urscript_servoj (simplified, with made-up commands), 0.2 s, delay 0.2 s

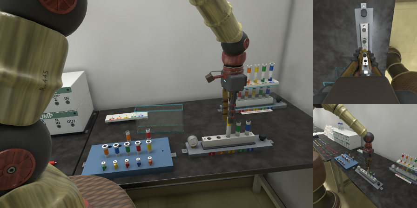R joints 67 31 27 74 0 48 39, 298 -614 941, 1 0 -100, -96 28 -1, 14. Torso joints 254. Base. Camera -278 -142 1352, 86 -28 -43, -35 -93 -9
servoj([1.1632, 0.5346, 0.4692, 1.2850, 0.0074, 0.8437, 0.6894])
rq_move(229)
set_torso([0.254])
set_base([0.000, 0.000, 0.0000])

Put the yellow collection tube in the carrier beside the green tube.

servoj([1.1632, 0.5378, 0.4724, 1.2851, 0.0075, 0.8361, 0.6891])
rq_move(242)
set_base([0.000, 0.000, -0.0001])
